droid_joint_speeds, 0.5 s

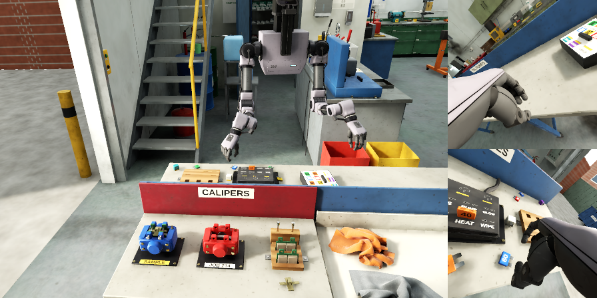R joints 12 3 85 -21 -69 42, 540 -354 56, 0 0 -100, 78 -63 0, 24, tips 16 19 108, 23 73 109, 5 44 74, -11 40 66, -27 37 59. L joints 11 0 97 -13 -68 18, 556 306 112, 9 3 -100, -95 -30 -9, 20, tips 14 -29 124, 22 -64 125, 5 -64 125, -11 -40 66, -27 -38 59. Torso joints 604. Base. Camera 2066 -402 884, -89 0 -45, 2 100 -3

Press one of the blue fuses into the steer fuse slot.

[0.00, -0.05, -0.27, -0.12, 0.23, 0.17, 0.75, 0.000, 0.000, 0.000, 0.000, 0.000, 0.000, 0.000, 0.000, 0.000, 0.000, 0.000, 0.000, 0.000, 0.000, 0.000, 0.00, 0.00, 0.00, 0.00, 0.00, 0.00, 0.78, 0.000, 0.000, 0.000, 0.000, 0.000, 0.000, 0.000, 0.000, 0.000, 0.000, 0.000, 0.000, 0.000, 0.000, 0.000, 0.000, 0.000, 0.001, 0.001]
